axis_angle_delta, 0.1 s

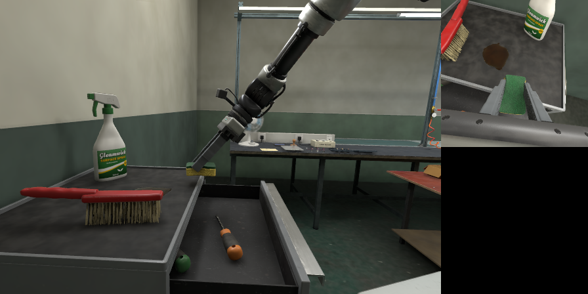R 582 453 146, 12 64 -76, 98 -19 -1, 42. Camera -71 586 313, 94 -29 -17, -29 -96 2

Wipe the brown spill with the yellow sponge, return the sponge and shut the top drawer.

position: 0.8 6.3 -0.3; rotation: 0.00 0.00 -1.00 10.0; gripper: 4.1
